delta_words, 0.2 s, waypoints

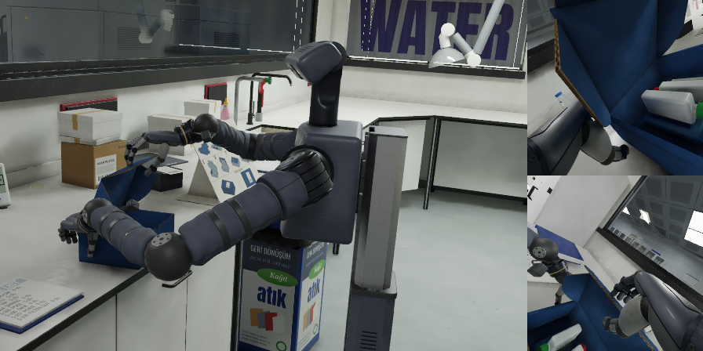R -320 376 1594, -49 84 -21, -78 -54 -33, 40, tips 15 19 125, 21 74 125, 4 74 125, -12 75 122, -27 77 109. L -441 574 1483, -13 92 36, 64 36 -68, 52, tips 15 -13 124, 21 -80 126, 4 -81 125, -12 -81 122, -27 -83 109. Base. Camera 622, 1 23 97, 100 -6 0

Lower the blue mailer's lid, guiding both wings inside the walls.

R right 5 down 8 near 49 cw 14 open 1t500500499m500500500r500500500l500500500 L right 2 tipaway 0 open 1t500500500i500500500m500500500r500501500l500500500 B500500500
